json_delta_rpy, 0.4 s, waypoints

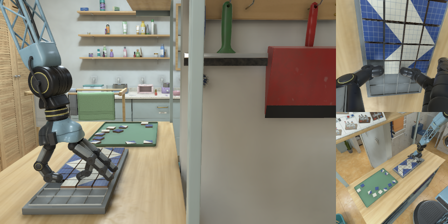R 691 -126 36, 12 1 -99, 99 12 12, 38, tips 0 -31 158, 30 119 162, 0 29 160, -30 118 162. Camera 1041 -839 364, -10 98 -18, 99 10 0

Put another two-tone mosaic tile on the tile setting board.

{"arm": {"position": {"x": -4.0, "y": 20.4, "z": 29.3}, "rotation": {"roll": 0.0, "pitch": 0.4, "yaw": -1.0}, "thumb": {"thumb_x": 0.0, "thumb_y": -1.0, "thumb_z": 0.1}, "index": {"index_x": 0.0, "index_y": 5.0, "index_z": -4.0}, "middle": {"middle_x": 0.0, "middle_y": 0.3, "middle_z": -0.1}, "ring": {"ring_x": 0.0, "ring_y": 6.0, "ring_z": -5.0}}}
